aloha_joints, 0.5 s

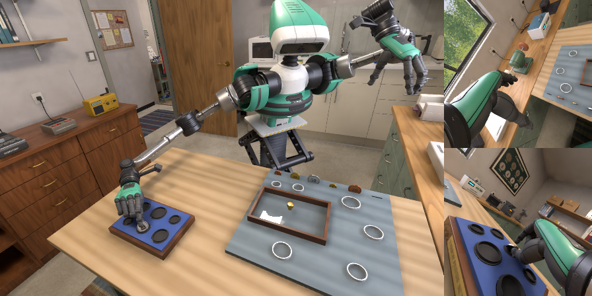R joints 151 126 -126 60 146 -52 -91, 353 -749 53, 69 -4 -73, 72 -3 69, 3, tips 15 35 124, 15 62 126, 6 43 69, -10 41 63, -22 39 57. L joints 124 27 -73 98 80 -102 68, 493 27 363, 0 0 -100, -100 0 0, 96, tips 15 12 123, 21 -106 124, 4 -106 125, -13 -107 122, -28 -104 102. Torso joints 197. Base. Camera 905 -671 564, -81 31 -49, 39 92 -8
[2.166, 0.479, -1.280, 1.718, 1.388, -1.777, 1.192, 1.00, 0.015, 0.012, 0.123, 0.021, -0.106, 0.124, 0.004, -0.106, 0.125, -0.013, -0.107, 0.122, -0.028, -0.104, 0.102, 2.640, 2.198, -2.206, 1.042, 2.545, -0.907, -1.595, 0.03, 0.015, 0.035, 0.124, 0.015, 0.062, 0.126, 0.006, 0.043, 0.069, -0.010, 0.041, 0.063, -0.022, 0.039, 0.057, 0.197, 0.000, 0.000, 0.000]

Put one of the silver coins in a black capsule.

[2.166, 0.479, -1.279, 1.719, 1.388, -1.778, 1.192, 1.00, 0.015, 0.012, 0.123, 0.021, -0.106, 0.124, 0.004, -0.106, 0.125, -0.013, -0.107, 0.122, -0.028, -0.104, 0.102, 2.622, 2.199, -2.189, 1.059, 2.541, -0.902, -1.581, 0.09, 0.015, 0.029, 0.125, 0.015, 0.062, 0.126, 0.006, 0.043, 0.073, -0.010, 0.041, 0.066, -0.021, 0.039, 0.059, 0.197, 0.000, 0.000, 0.000]
